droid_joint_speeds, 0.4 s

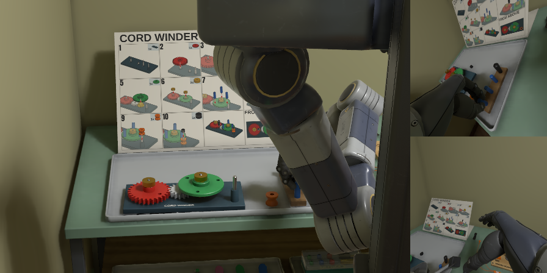R joints -4 33 -1 100 37 -73 12, 567 -13 1089, 16 68 -72, 92 15 35, 96, tips 15 -12 123, 21 106 124, 4 106 125, -13 107 122, -28 104 102. L joints -62 32 54 84 -63 -90 70, 486 153 850, 1 4 -100, -38 -92 -4, 2, tips 15 -37 124, 24 -54 125, 6 -55 125, -10 -40 61, -21 -40 55. Torso joints 612. Base. Camera -781 150 1499, 91 14 -40, 15 -99 -1

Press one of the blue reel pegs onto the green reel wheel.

[0.00, 0.00, 0.00, 0.00, 0.00, 0.00, 0.00, 0.00, 0.000, 0.000, 0.000, 0.000, 0.000, 0.000, 0.000, 0.000, 0.000, 0.000, 0.000, 0.000, 0.000, 0.000, 0.000, 0.04, 0.10, -0.05, 0.20, -0.07, -0.13, -0.24, 1.00, 0.000, 0.000, 0.000, 0.000, 0.000, 0.000, 0.000, 0.000, 0.000, 0.000, -0.002, -0.008, -0.002, -0.002, -0.006, 0.000, 0.000, 0.000, 0.000]
